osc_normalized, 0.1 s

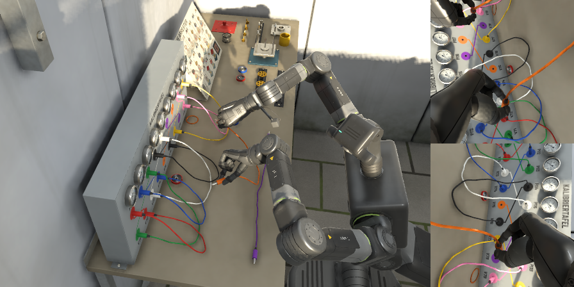R 606 -182 162, 51 -43 -75, 64 77 -1, 3, tips 14 34 125, 16 58 126, 6 45 63, -10 43 56, -22 42 51. L 567 70 149, 51 47 -71, -57 81 13, 3, tips 13 -34 124, 16 -58 125, 7 -45 63, -10 -43 56, -22 -42 51. Base. Camera 463 930 1182, 11 -70 -71, -99 -15 0

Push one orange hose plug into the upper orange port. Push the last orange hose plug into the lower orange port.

[0.051, -0.027, 0.027, 0.019, -0.021, 0.102, 1.00, 0.003, 0.018, -0.009, 0.003, -0.019, -0.010, 0.000, 0.000, 0.000, 0.000, 0.000, 0.000, 0.000, 0.000, 0.000, 0.031, -0.147, -0.004, -0.007, -0.011, -0.095, 1.00, 0.002, -0.018, -0.009, 0.003, 0.018, -0.006, 0.000, 0.000, 0.000, 0.000, 0.000, 0.000, 0.000, 0.000, 0.000, 0.000, 0.000, 0.000]
